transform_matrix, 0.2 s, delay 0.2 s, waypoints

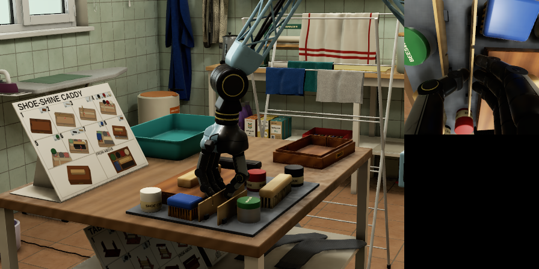R 601 285 917, 8 0 -100, 100 5 8, 7, tips 0 -16 176, 30 14 179, 0 14 179, -30 12 179. Base. Camera -200 1604 1408, 53 -82 -22, -84 -54 -2
matrix: -0.046 0.996 0.083 0.601 0.999 0.046 0.001 0.285 -0.003 0.083 -0.997 0.917; gripper: 0.007; thumb: 0.000 -0.016 0.176; index: 0.030 0.014 0.179; middle: 0.000 0.014 0.179; ring: -0.030 0.012 0.179
base: 0.000 0.000 0.000

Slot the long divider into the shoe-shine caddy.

matrix: -0.058 0.995 0.083 0.601 0.998 0.057 0.005 0.284 0.000 0.083 -0.997 0.917; gripper: 0.000; thumb: 0.000 -0.010 0.176; index: 0.030 0.008 0.178; middle: 0.000 0.008 0.178; ring: -0.030 0.006 0.179
